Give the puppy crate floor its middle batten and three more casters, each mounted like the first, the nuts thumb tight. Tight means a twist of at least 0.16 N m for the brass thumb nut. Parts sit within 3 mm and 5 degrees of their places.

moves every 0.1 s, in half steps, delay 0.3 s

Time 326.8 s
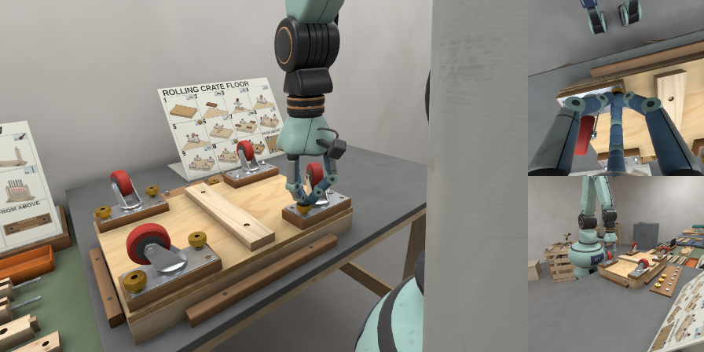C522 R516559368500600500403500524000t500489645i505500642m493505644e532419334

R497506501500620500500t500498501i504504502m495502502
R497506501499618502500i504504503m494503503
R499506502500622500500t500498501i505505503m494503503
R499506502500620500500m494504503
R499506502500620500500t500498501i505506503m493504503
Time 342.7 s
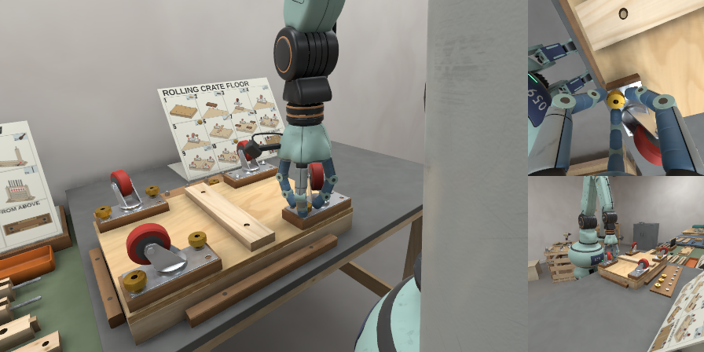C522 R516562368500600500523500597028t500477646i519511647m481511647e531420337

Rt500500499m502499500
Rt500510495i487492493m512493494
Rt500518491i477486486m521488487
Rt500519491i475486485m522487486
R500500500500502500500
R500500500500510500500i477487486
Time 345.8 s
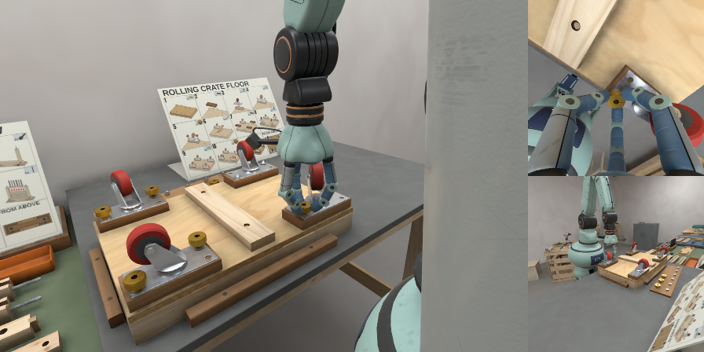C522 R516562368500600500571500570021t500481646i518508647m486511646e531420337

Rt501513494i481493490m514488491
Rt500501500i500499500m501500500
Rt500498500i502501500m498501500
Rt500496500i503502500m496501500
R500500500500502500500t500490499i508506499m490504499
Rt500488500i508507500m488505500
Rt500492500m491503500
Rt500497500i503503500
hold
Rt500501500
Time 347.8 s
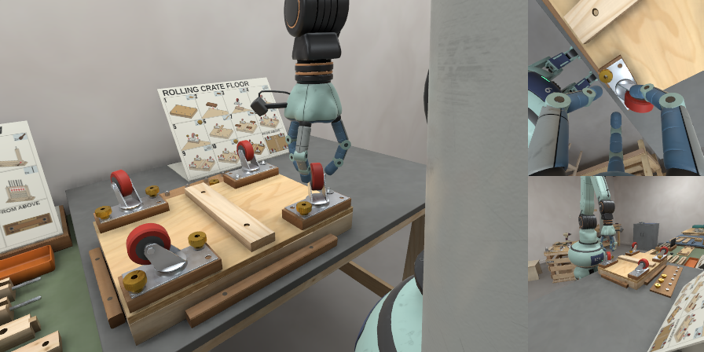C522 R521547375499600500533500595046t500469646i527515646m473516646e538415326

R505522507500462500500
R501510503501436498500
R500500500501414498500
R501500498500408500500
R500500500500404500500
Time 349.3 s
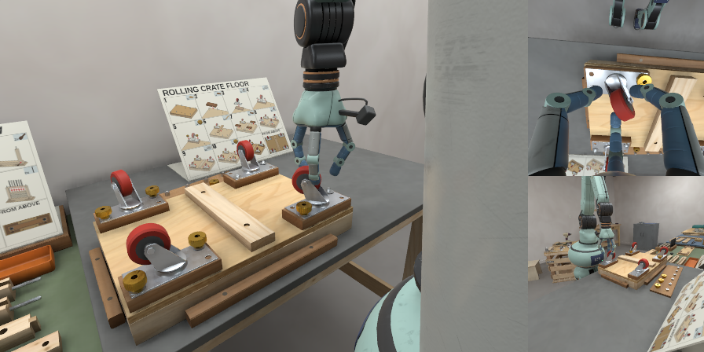C522 R523551379500600500407500463046t500469646i527515646m473515647e537417331

R500500500500466500500m502501499
R500500500500490500500
hold
hold
hold
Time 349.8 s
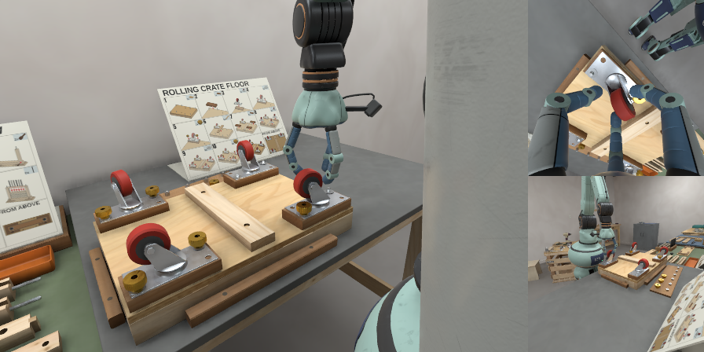C522 R523551379500600500438500422046t500469646i527515646m474516647e537417331

R500482500t500502499i497499499m503498499
R495462504t500508498i490495497m510493497
R471458520500502500500t500514495i482490492m518489492
R441468538500504500500t500517494i479488490m520488490
R415484556500506500500t500495502i506504503m493504503
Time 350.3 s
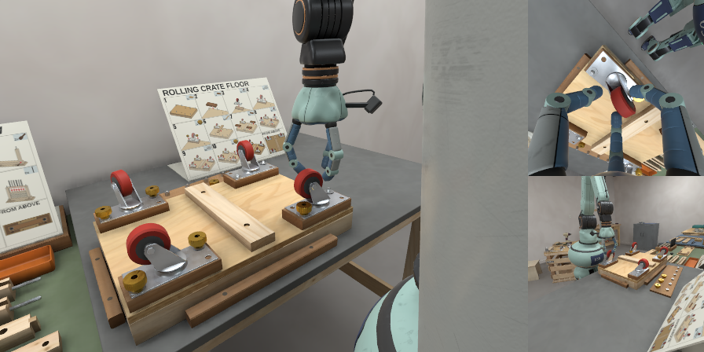C522 R523548379500600500437500422043t500470646i526515646m475515646e537417330

R399496568500508500500
R396508571499508502500i515509507m484509507
R396516571499506502500
R396522571501506503500
R397526569501508503500
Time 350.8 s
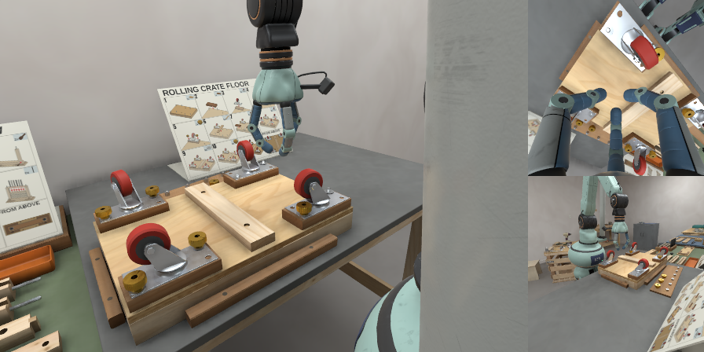C522 R500543395501600500433500426037t500473646i523513646m478513646e529421339

R397532569502508501500
R398540570502506501500
R400548566501506503500
R406554565501506503500
R414564558503506504500
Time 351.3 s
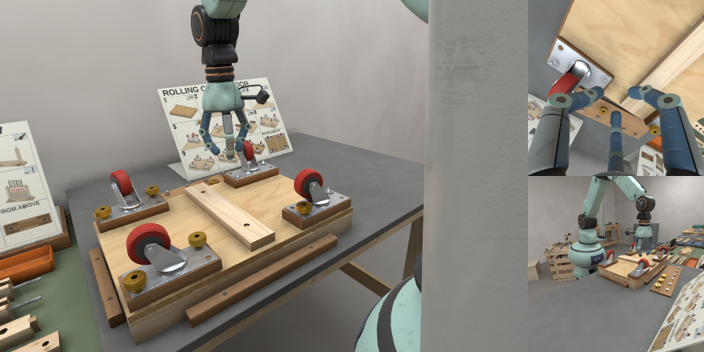C522 R472550414501600500428500430041t500471646i525514646m475514646e512438357

R430572549504506502500
R452568533
R477552517501502503500
R494530506
hold
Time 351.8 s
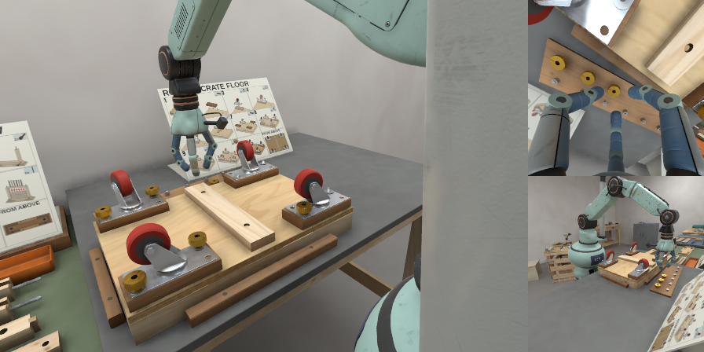C522 R452565428501600500425501434041t500471646i525514646m475514646e500459368

R500502500
hold
R500504500
R499518502
R497536501501498498500
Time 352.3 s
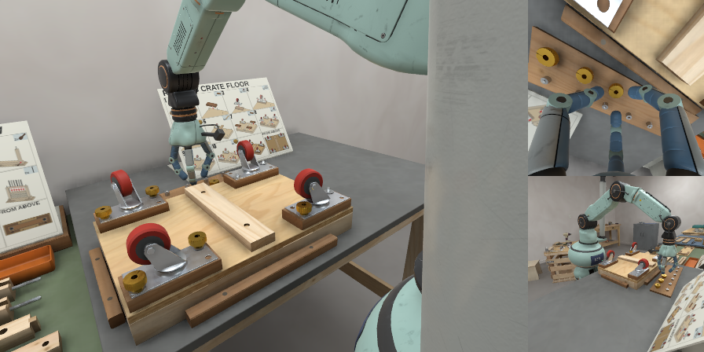C522 R450571429500600500425500434041t500471646i525514646m475514646e497466370

R497540501
R497532501
R500518500
hold
hold
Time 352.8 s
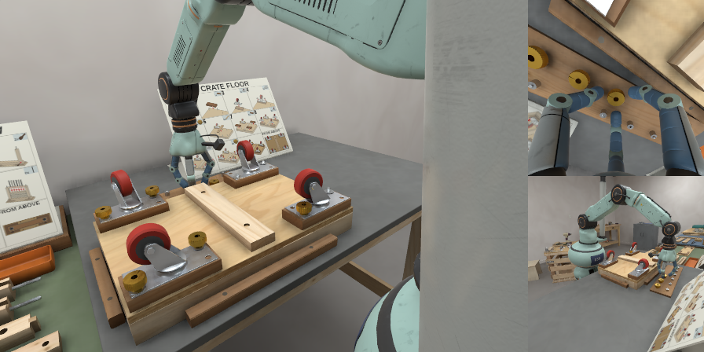C522 R449579429501600500425501434041t500471646i525514646m475514646e495471372

hold
Rt500504500i496498500m504498500
hold
Rt500504500i496497500m504498500
Rt500504500i496497500m504497500
Rt500504500i496497500m504497500
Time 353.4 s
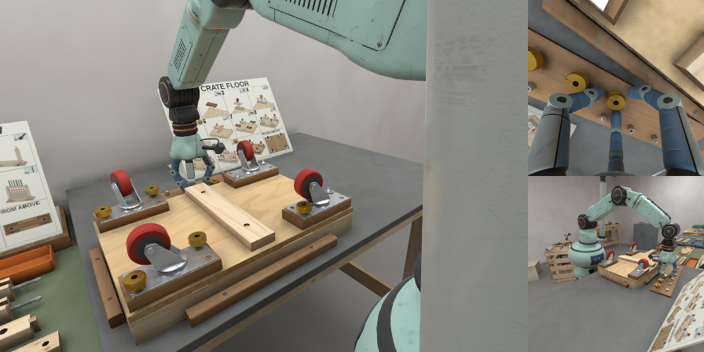C522 R449579429501600500425501434038t500473646i523514646m476514647e495471372

Rt500504500i496498500m504497500
Rt500504500i496498500m504498500
Rt500499500i500500499m504498500
Rt500502499i497498499m503499499
Rt500505498i493496497m507496497
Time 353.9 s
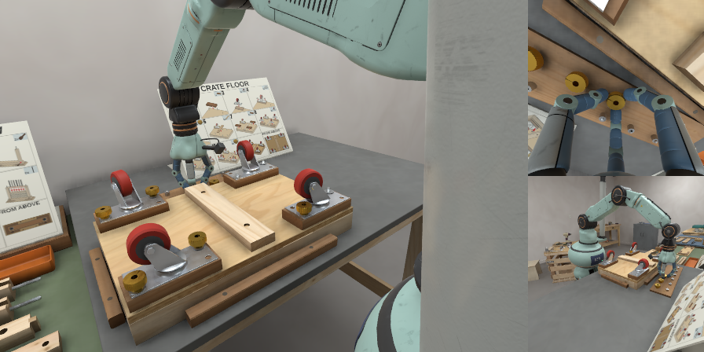C522 R449579429501600500425501434026t500479647i518511647m482510647e495471372

Rt500507497i491495496m507496496
hold
hold
hold
R500490500
R500474500
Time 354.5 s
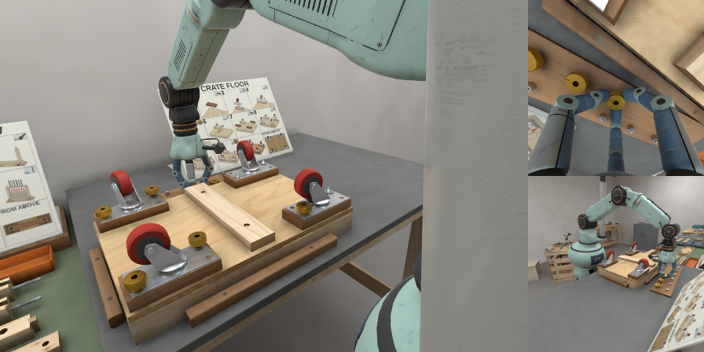C522 R449579429501600500425501434023t500480646i517510646m483509646e495471372

R506452497500498500500
R518430492500496500500
R539418483500494500500
R563414473500490500500
R580422462498486499500
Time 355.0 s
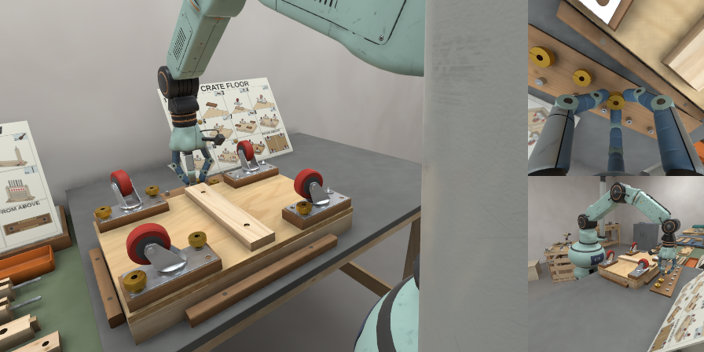C522 R451569428500600501426501433023t500480646i517510646m483509646e498463369

R592432457498484499500t500507498i491494496m509495496
R601444452498482499500t500508497i490493495m510495495
R604456452498480499500m510494495
R606466451498480499500
R610474448498480499500
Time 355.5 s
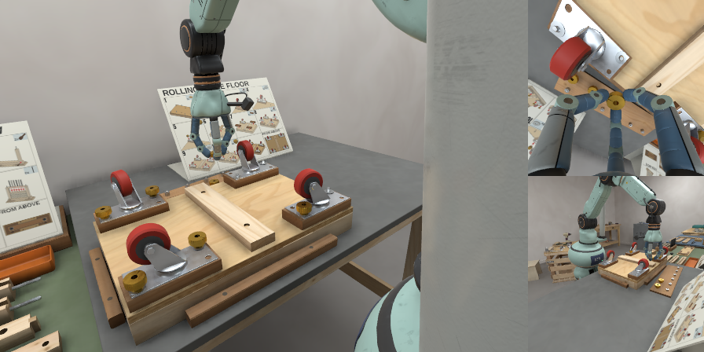C522 R474550418500600501436501423023t500480646i517510646m484509646e513438358

R611482446498480499500
R611490446499480497500
R612502449499480497500
R612512449496480498500
R604528452498482499500
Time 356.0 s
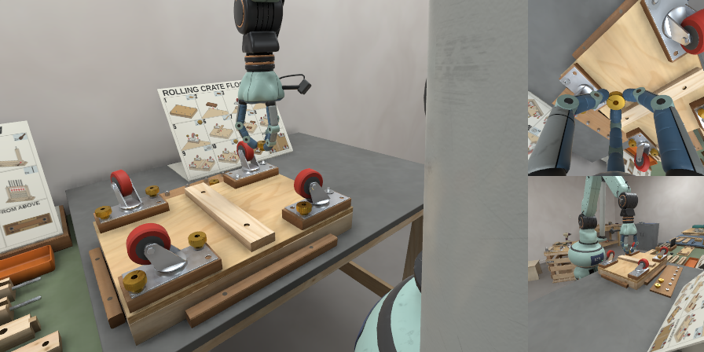C522 R503543404499600501451500413023t500480646i517510646m484509646e529423343

R592546457499484497500
R567554468499488497500
R537554482
R515538492
R505518498501498498500
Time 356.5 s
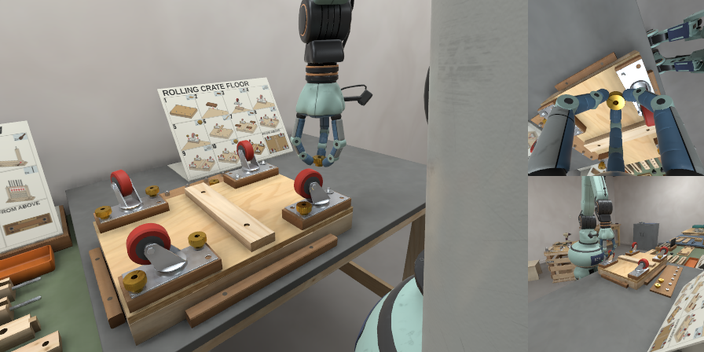C522 R529552391499600500466500406023t500480646i517510646m484509646e537420340

Rt500507497i491494496m508496496
Rt500505498i493495497m506497497
hold
R498502499
R497508496t500506498
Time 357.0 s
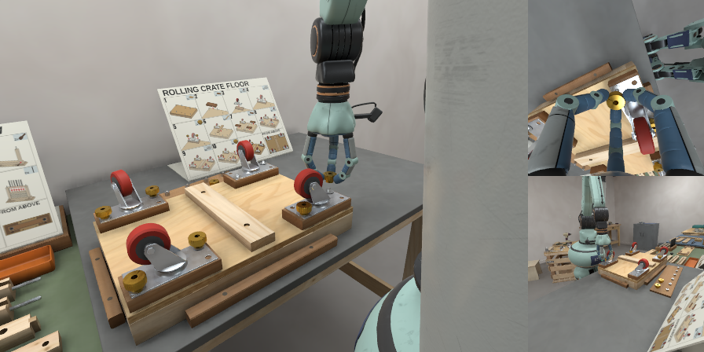C522 R531558391500600500467500406023t500480646i518510646m484509646e537422344

R497514496498500499500
R498514499
R500512500
R500512500
R500510500500510500500
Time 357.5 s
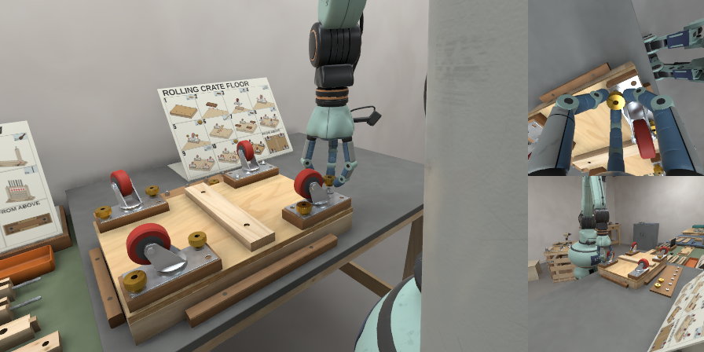C522 R531560390500600499467500406023t500480646i518510646m484509646e536423346

R500504500500524500500
R500500500500540500500
R500502500500556500500t500507497i491494496m507494497
R500502500500562500500i490495495m508493496
R500500500500554500500t500508497i489495495
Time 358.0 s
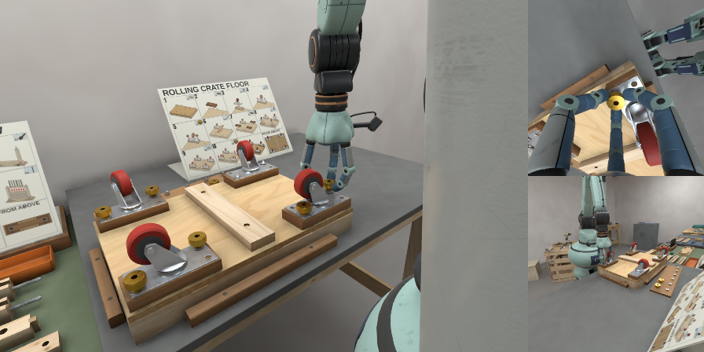C522 R531562390500600499451500413023t500480646i518509646m484510646e536424348

R500498500500538500500m508492496
R500492500
R500490500t500508496
Ri489495495
hold
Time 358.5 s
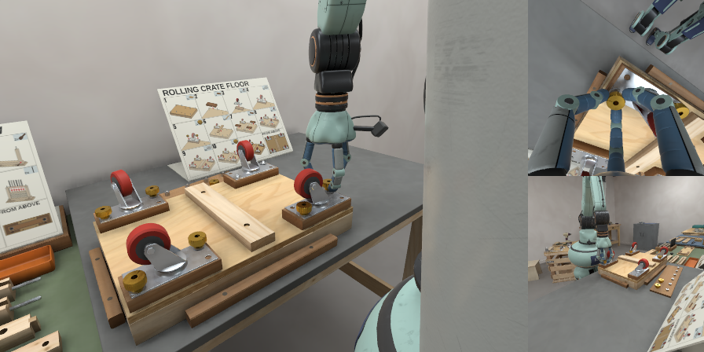C522 R531561390500600499421500439023t500480646i518509646m484510646e536424347

hold
R500498500t500504499i494498498m504497498
R500500500t500500501i500499500m501500500
Rt500498500i502501500m498501500
R500498500t500496500i503502500m497502500
R500492500t500497499
R501484498t500499500m498501500
R501478498m498501500
R500478500t500499500i501501500
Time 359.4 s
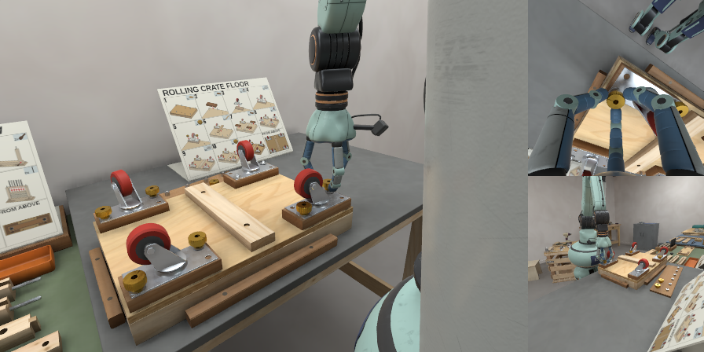C522 R531561390500600499421500439028t500477647i520510647m481511647e536423346

R500486500t500499500
hold
hold
R499496502t500506500i494497500m505497500
R501494503t500504499i498499499m502499499
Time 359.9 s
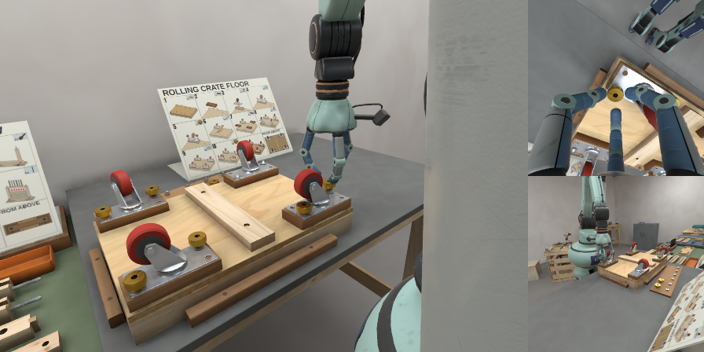C522 R531556390500600499421500439032t500475647i521512647m479512647e537421343

Rt500505498i493497497m506496497
Rt500505500i495498500m505498500
Rt500503501i497499501m503499501
R500500500500494500500m501499501
R501500498500456500500t500504500i497498500m503498500
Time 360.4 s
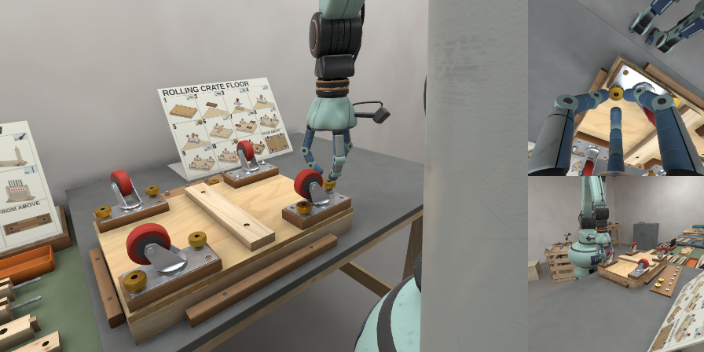C522 R531555390500600499421500439022t500480645i517510645m483509645e537421342

R500500500500416500500t500502499i498498499m502498499
R500504500500398500500t500505498i493496497m507496497
R500510500500404500500t500501500i499499500m501500500
R500516500500440500500t500503499i496498498m504498498
R500518500500488500500t500500502i501500502m499501502
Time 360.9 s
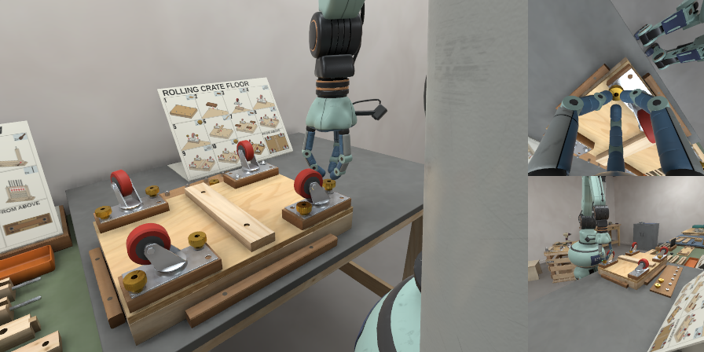C522 R531556390500600499462500407012t500486646i512507646m488507646e537421343

R500512500500546500500t500501500i498499500m502499500
R500506500500594500500t500504498i495497498m505497498
R500506500500616500500t500506496i492496495m507495495
R500506500500620500500m507496496
R499504497500620500500i495498497
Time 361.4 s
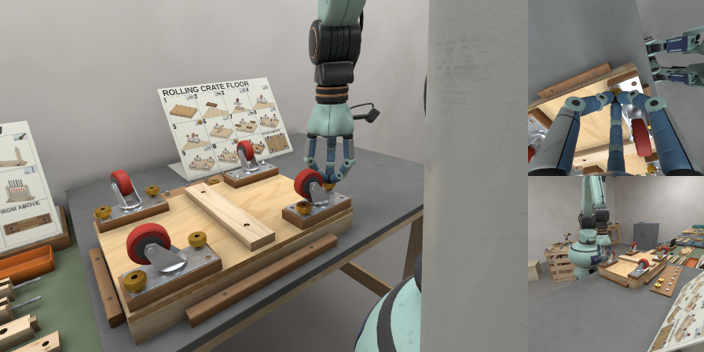C522 R531558390500600499464500407007t500487646i510505645m491506645e536422345

R498504495500622500500
R498504495500618500500
R497502496500620500500t500505498
R496502498500620500500
R496504500500620500500
